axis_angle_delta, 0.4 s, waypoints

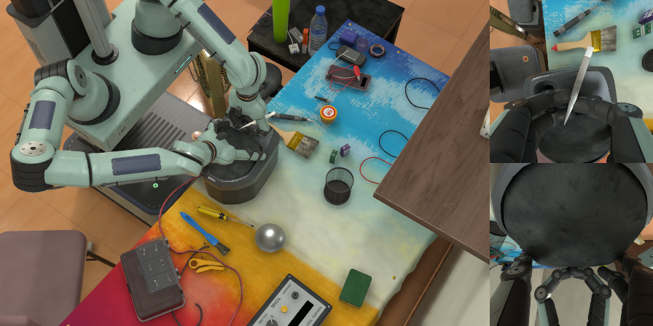R 547 -46 859, 1 71 -70, -100 7 5, 137, tips 0 -84 181, 15 90 178, -15 60 178. L 545 9 850, 0 -2 -100, 100 -5 0, 0, tips 0 10 159, 15 -6 160, -15 -5 160. Camera 1104 -688 2341, -30 35 -89, 82 58 -4

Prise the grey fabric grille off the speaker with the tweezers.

right position: -0.1 0.0 -0.2; rotation: -0.36 0.87 0.35 0.3; gripper: 14.0; thumb: 0.0 -0.6 -0.3; index: 0.0 -0.6 0.4; middle: 0.0 0.0 0.1
left position: 0.0 0.0 0.1; rotation: -0.77 0.60 0.24 0.1; gripper: 0.0; thumb: 0.0 -0.8 -0.5; index: 0.0 0.8 -0.3; middle: 0.0 0.6 -0.4
